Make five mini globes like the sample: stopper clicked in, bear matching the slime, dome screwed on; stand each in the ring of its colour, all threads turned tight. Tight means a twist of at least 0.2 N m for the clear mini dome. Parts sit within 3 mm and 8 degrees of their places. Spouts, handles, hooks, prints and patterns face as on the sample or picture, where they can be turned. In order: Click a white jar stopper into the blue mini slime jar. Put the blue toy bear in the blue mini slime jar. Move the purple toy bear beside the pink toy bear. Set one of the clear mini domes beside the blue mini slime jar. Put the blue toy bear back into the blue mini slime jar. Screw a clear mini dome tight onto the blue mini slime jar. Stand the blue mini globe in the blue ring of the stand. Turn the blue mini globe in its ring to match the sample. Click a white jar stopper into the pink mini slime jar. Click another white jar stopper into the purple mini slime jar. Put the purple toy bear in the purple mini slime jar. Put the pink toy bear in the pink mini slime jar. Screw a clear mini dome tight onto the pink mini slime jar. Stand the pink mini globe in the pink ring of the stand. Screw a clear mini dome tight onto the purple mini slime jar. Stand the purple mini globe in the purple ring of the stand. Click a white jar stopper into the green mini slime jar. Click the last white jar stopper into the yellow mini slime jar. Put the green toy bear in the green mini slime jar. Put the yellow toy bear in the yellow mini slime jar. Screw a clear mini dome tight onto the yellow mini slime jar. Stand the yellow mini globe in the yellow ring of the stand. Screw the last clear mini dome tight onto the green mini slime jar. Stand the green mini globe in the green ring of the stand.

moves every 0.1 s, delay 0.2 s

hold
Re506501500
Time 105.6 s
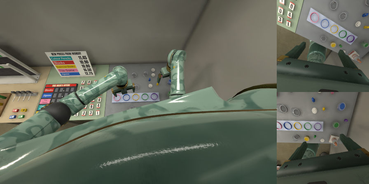C567 R548657339500600499596500529110e545609268 L477658315501600500596499529110e424593267

Re515502500
Re520502500
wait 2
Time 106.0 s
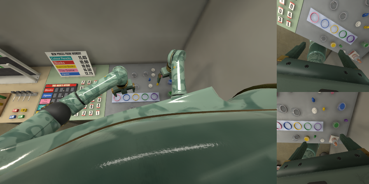C567 R548657339500600499596500528110e548610268 L477658315501600500596499529110e424593267

R499499499
hold
hold
hold
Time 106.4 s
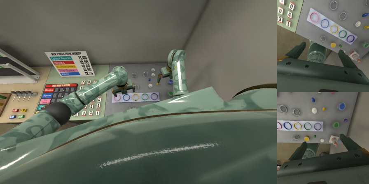C567 R548656339500600499596500528110e551610268 L477658315501600500596499529110e424593267

B500503497
B502512489
L499499499 B504524479
B506536469
L495500499 B508545462
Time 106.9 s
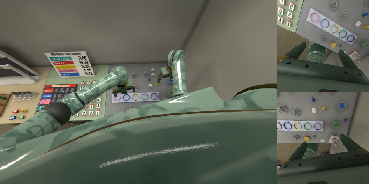C567 R547657339500600499596500529110e550610268 L477658315501600500596500529110e423593267

B509550457
B510552455
B509550456
B508546460
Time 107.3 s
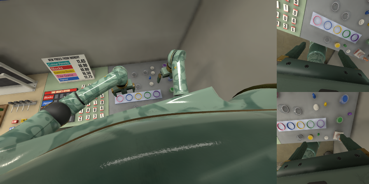C567 R548656339500600499596500529110e549610267 L477658316501600500596499529110e422593268

B507538466
B505528475
B503516486
hold
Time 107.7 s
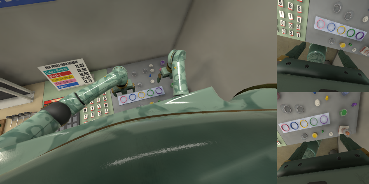C567 R548656339500600499596500528110e552610268 L478658316501600500596499529110e425593267

hold
hold
hold
hold
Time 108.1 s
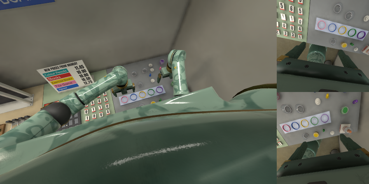C567 R548657339500600499596500528110e551610268 L477658315501600500596499529110e424593267

hold
hold
hold
hold
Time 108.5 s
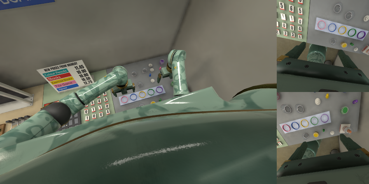C567 R548656339500600499596500528110e552610268 L478658315501600500596499529110e424593267

hold
hold
R500500501500499499500
R501500503501496498500
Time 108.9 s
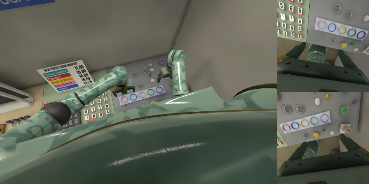C567 R548656339500600499596500528110e551610268 L477658315501600500596499529110e424593267

R502499507503492495500
R502499512505487492500
R502498518507482488500
R501495523509477485500
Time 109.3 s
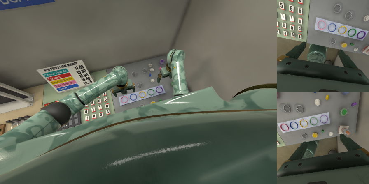C567 R548657341504600501594496534110e551610268 L477658315501600500596499529110e424593267

R500492529510472482500e496499505
R499491533510467479500e497499506
R501492535509464475500e502499506
R507495535507461472500e510499505
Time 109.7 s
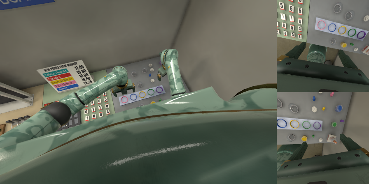C567 R549655350521596517575473560110e551609270 L477658315501600500596499529110e424593267

R512502534504458470500e517499504
R515507533502455467500e523499504
R514510531500453464500e526499503
R510513528498451462500e527498503
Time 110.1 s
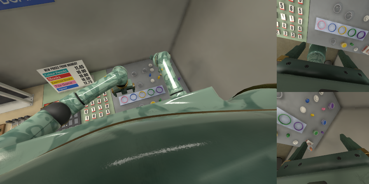C567 R551653365539582543517448584110e554609273 L477658315501600500596499529110e424593267

R506517524497448460500e529497503
R503523519495447459500e530495503
R501528511494446458500e531494504
R489524508496443459500
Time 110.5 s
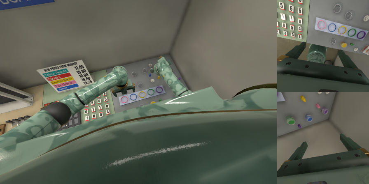C567 R556659377538561570435464567110e565608275 L477658315501600500596499529110e424593267

R454502513502438464500
R419478517510433465500
R404470511518431461500
R409477499523431456500
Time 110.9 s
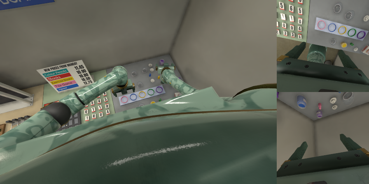C567 R548666383504551586402518494110e576604279 L477658315501600500596499529110e423593267

R423489485525433455500
R441501474525435455500
R460513466525437456500e494488521
R480522464523439457500
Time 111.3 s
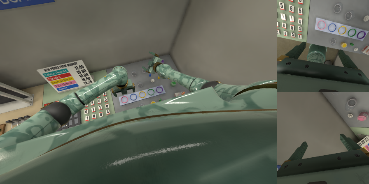C567 R515657385454542578458568439110e578598292 L477658315501600500596499529110e424593267

R498527466520442459500
R516528471517446461500
R531527477514450463500
R543523484511453464500
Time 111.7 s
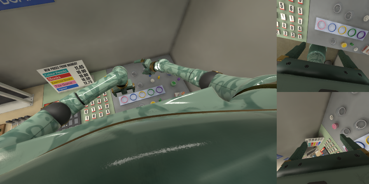C567 R501664371431560540554580474110e575592301 L477658315501600500596499529110e424593267

R549518491508458467500
R552512497506463470500
R551507501504468473500
R547502503502473476500
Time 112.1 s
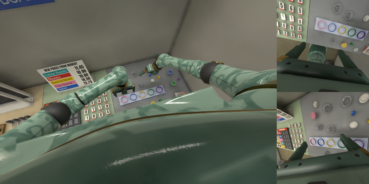C567 R514675363453588510583540538110e575586308 L477658315501600500596499529110e424593267

R540498504501478480500
R533496505501483484500
R524497504500489488500
R514498503500494492500
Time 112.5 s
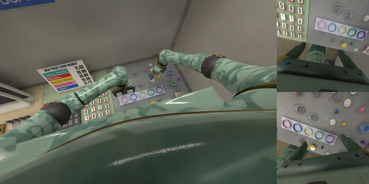C567 R535677363485599501567510574110e575582312 L477658315501600500596499529110e424593267

R505498501
R502499500500499499500
hold
hold
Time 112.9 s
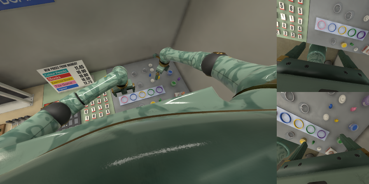C567 R544676365500600500556500583110e574581313 L477658315501600500596499529110e424593267

R499499500 L492498498
L481497497501500500500
L466496495
L455495493
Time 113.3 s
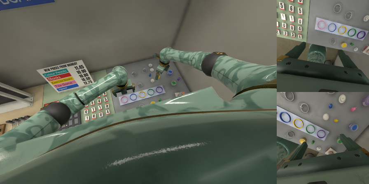C567 R544676365500600500556500583110e574581313 L476658315501600500596499529110e423593266

L447496492
L444497491
L443500491
L442502491
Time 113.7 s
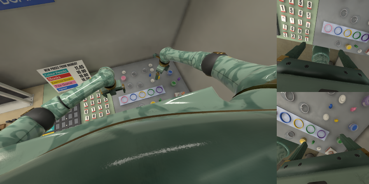C567 R544676365500600500556500583110e574581313 L462656313501600501596499529110e409592260

L442505492
L443507492
L446509492
L450509492
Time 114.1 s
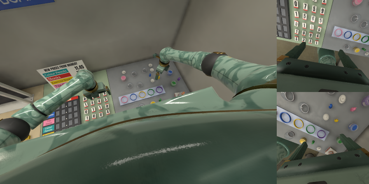C567 R544676365500600500556500583110e574581313 L435657310501600501596499529110e394588251

L462508494
L475506496500500501500
L489503498
hold
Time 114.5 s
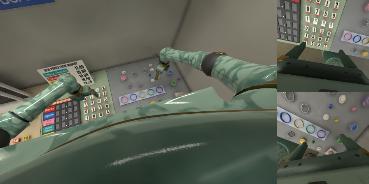C567 R544676365500600500556500583110e574581313 L415661307501600501596499529110e386584243

hold
hold
hold
R500501499 L500501500
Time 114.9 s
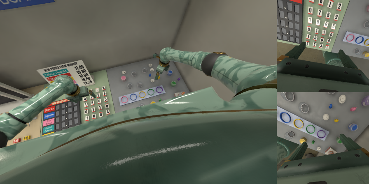C567 R544676365500600500556500583110e574581313 L412662306500600501596500529110e385583242

R500507499e500511497 L500506500e500507500
R500514500e500522495 L500514499e500516499
R500521500e500529494 L500521499e501523499
R500525500e496530495 L500526500e502525499
R500527499e494529495 L500527500e503525500
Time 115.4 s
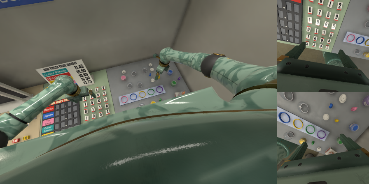C567 R544676365500600500556500583110e574582312 L412662306500600501596500529110e385584242

R500524500e496526496 L500524500e502523500
R500521500e499525497 L500521499e501522499
R500520500e501524498 L500520499e500522499
R500521500e500525498 L500521499e500523500
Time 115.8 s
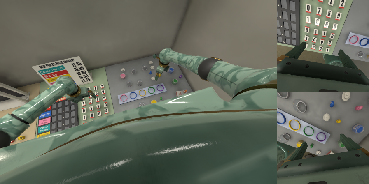C567 R544678364500600500556500583110e572585310 L412664306500600501596500529110e386585242

R501522500e500526497 L500521500e500523500
R500522500e500526497 L500522500e500523500
R500521499e501526497 L500521500e500523500
R500519500e502526497 L500519500e499522499
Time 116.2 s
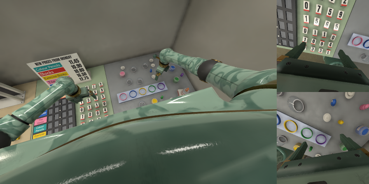C567 R544678364500600500556500583110e572586309 L412664306500600501596500529110e386585241

R501514500e505524496 L500513500e498520499
Re503516496 L500506500
R501501500
hold
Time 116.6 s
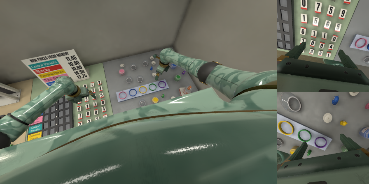C567 R544677364500600500555500583110e573588307 L412662306500600501596500529110e386585241

L500501499
hold
hold
hold
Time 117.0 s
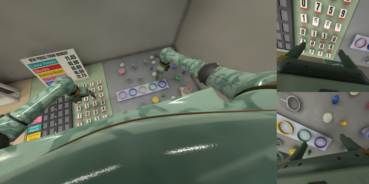C567 R544676364500600500556500583110e573588306 L412662306500600501596500529110e386585241

hold
Re503503500 Le499502500
R500499500
Re506505499 L500499500e497504500
Le497504500
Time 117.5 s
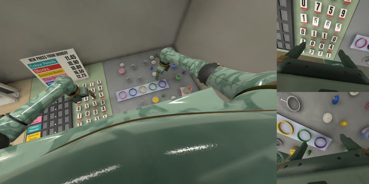C567 R544676364500600500556500583110e573588306 L412661306500600501596500529110e386585240

Re507508499 Le497506500
Re507507500 Le497506500
Re508508500 Le496506500
Re508509500 Le496507500
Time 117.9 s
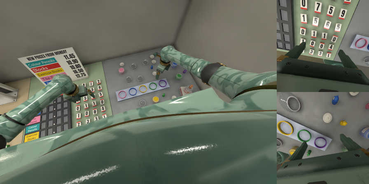C567 R544672364500600500556500583110e576587306 L412658305500600501596500529110e385583240

Re508510500 Le495508500
R500499499e509510500 Le495508500
Re509511501 Le495508501
Re509511501 Le494509501
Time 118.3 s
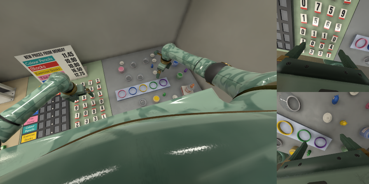C567 R544667363500600500556500583110e579586306 L412653305500600501596500529110e383581240

Re509512501 Le494510501
Re509513502 L500499500e494511501
Re509513502 Le494511501
Re509514502 Le493511502
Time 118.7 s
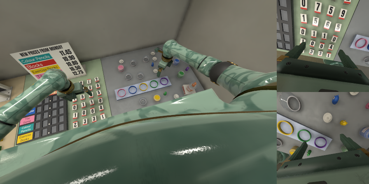C567 R544660362500600500556500583110e583584305 L412646304500600501596500529110e381578239

Re509514503 L501499500e493512503
Re509514503 Le493512503
R500499500e509514504 Le493512503
Re508514504 Le493512503
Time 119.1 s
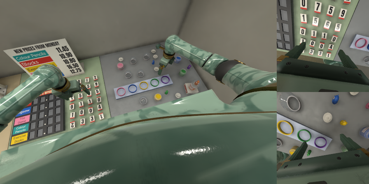C567 R545652361500600500556500583110e587581305 L413638303500600501596500529110e378575239

Re508514504 Le493512503
R500499500e508514504 Le493512504
Re508514505 Le493512504
Re507514505 Le493512505
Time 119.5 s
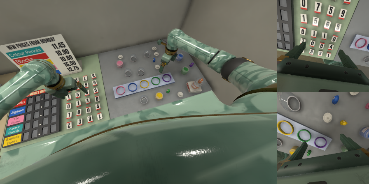C567 R545643360500600500556500583110e591578305 L413628301500600501596500528110e376571238

Re507513505 Le493511505
Re507513505 Le494511505
Re507512505 Le494511505
Re506512506 Le494510505
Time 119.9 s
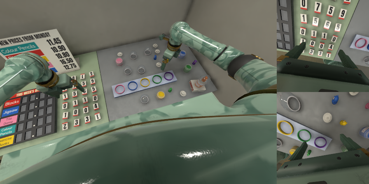C567 R546633358500600500556500583110e595575305 L414619299500600501596500528110e374566238

R500500499e506512506 Le494510506
Re506512506 Le494510506
Re506512506 Le494510506
Re506511507 Le494509506
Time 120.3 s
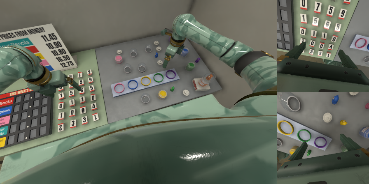C567 R546624355500600500556500583110e599571305 L414610297500600501596500528110e372562238

Re505511507 Le494509507
R501500500e505511507 L500500500e494509507
Re505511507 Le494509507
Re505510507 Le495509507
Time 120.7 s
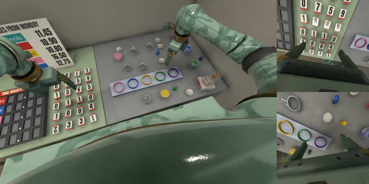C567 R547615352500600500556500583110e602566305 L415601294500600501596500528110e370557237

R500500499e504509507 Le495509507
Re504509507 Le495508507
Re504509508 Le495508507
R500500500500500500500e504509508 Le495508507
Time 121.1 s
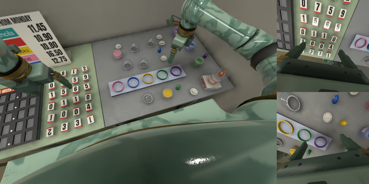C567 R548606349500600500556500583110e605562305 L416592291500600501596500528110e369551237

Re503509508 Le495508507
Re503509508 Le495507507
Re503509508 L501500500500499499500e495508507
Re503510508 Le496508508
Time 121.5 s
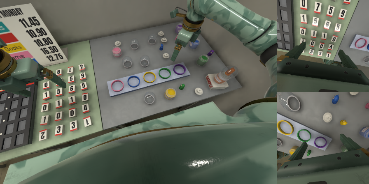C567 R549597345500600500556500583110e607556304 L417583287500600501596500528110e368546236

Re502510508 Le496508508
R500500499e502509508 Le496507508
Re502507507 L500500499e497506507
R501501499e501506505 Le498506506
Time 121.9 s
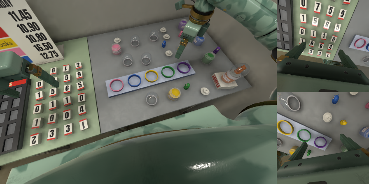C567 R551588341500600500556500583110e610551303 L419574283501600501596499529110e367539235

Re501505505 Le498505505
Re500505505 L500501500e498504505
Re500505505 L500501500e498504505
Le499503504
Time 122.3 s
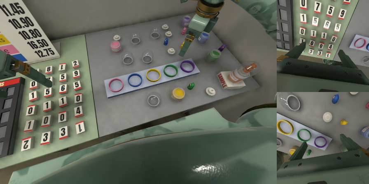C567 R552581338500600500556500583110e612546302 L420567279500600501596499529110e367535234

hold
Re500503503 Le499503503
L500501499
R499502500e499504503 L500502500e499503503
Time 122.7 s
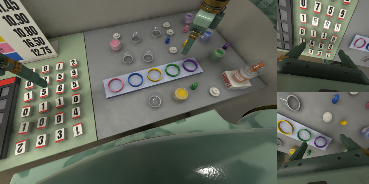C567 R552577336500600500556500583110e613544302 L420563278500600501596499529110e367532233

Re499502502 Le500501502
R500501499
hold
hold
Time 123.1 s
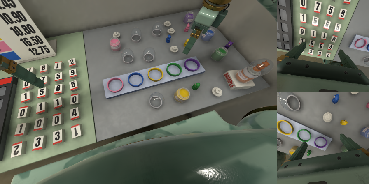C567 R553575335500600500556500583110e613543302 L420561276500600501596499529110e367531233

hold
R498501508500497499460
R495501519500493499460e490500511
R491503534500487500460e482500517
R488504547500482500467e473503522
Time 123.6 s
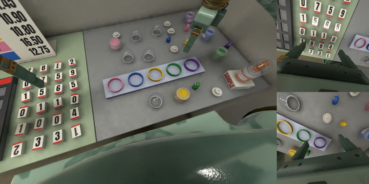C567 R552575337501600500553500585083e612543302 L420561276500600501596499529110e367531233

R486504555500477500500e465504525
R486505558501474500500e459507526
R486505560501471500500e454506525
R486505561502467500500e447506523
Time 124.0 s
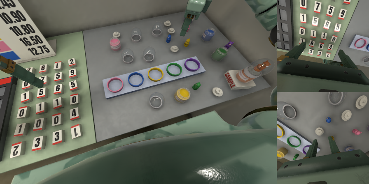C567 R547576356500600499528501596037e602543311 L421560276500600501596499529110e367530233

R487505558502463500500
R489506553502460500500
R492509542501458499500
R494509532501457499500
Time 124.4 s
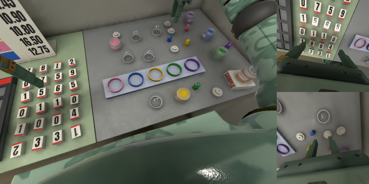C567 R542579381500600499480501598037e580545321 L421560276500600501596499529110e367530233

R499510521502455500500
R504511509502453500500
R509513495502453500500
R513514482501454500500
